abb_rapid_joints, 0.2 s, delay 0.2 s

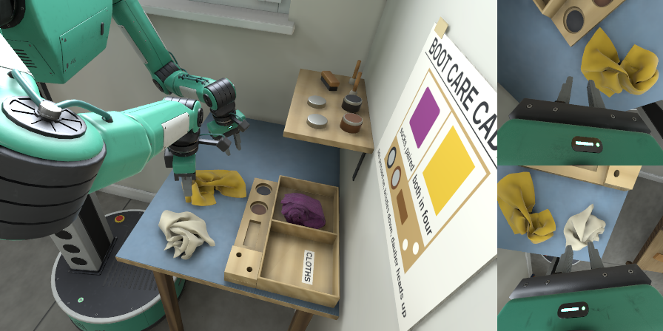R joints 82 46 -118 126 -116 68 75, 402 -194 190, 0 -1 -100, 19 -98 1, 30. L joints 21 10 -48 103 10 -105 -8, 495 46 132, 20 9 -98, -81 -54 -22, 30. Torso joints 840. Base. Camera 547 -704 731, 1 75 -66, 100 5 7
T_ROB_R: MoveAbsJ [82.5,46.1,-117.8,125.6,-115.5,67.6,74.9], vmax, fine, tool0;
T_ROB_R: g_MoveTo 29.9;
T_ROB_L: MoveAbsJ [21.2,10.1,-47.7,102.8,10.5,-105.1,-8.3], vmax, fine, tool0;
T_ROB_L: g_MoveTo 29.6;
Set_torso [840.0];
Set_base [0.0,0.0,0.0];

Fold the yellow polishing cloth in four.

T_ROB_R: MoveAbsJ [82.6,40.7,-118.7,120.1,-113.7,65.3,60.1], vmax, fine, tool0;
T_ROB_L: MoveAbsJ [16.8,9.2,-41.0,104.1,13.1,-109.0,-0.9], vmax, fine, tool0;
